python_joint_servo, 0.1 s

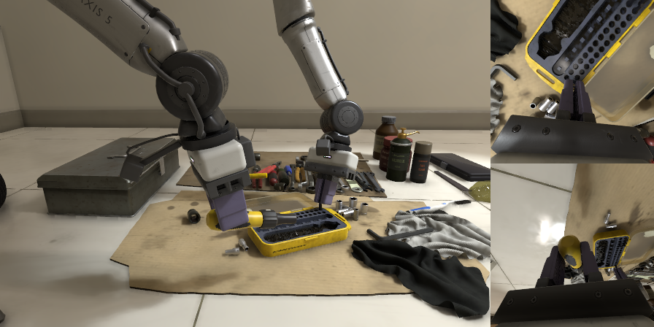R joints -26 14 -27 78 6 -38 -24, 122 -168 134, 13 16 -98, -77 63 0, 27. L joints -4 -7 11 34 27 -39 47, 175 119 51, -4 -40 -92, -99 16 -3, 4. Torso joints 24. Base. Camera 331 -479 322, -48 82 -31, 86 50 -1
right.servo_j([-0.450, 0.245, -0.477, 1.368, 0.101, -0.667, -0.425])
right.gripper.move(0.027)
left.servo_j([-0.062, -0.121, 0.189, 0.586, 0.474, -0.677, 0.816])
left.gripper.move(0.004)
torso.move(0.024)
base.move(0.000, 0.000, 0.000)

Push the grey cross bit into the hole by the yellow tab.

right.servo_j([-0.451, 0.246, -0.477, 1.370, 0.101, -0.666, -0.426])
right.gripper.move(0.000)
left.servo_j([-0.030, -0.108, 0.204, 0.521, 0.547, -0.687, 0.739])
left.gripper.move(0.000)
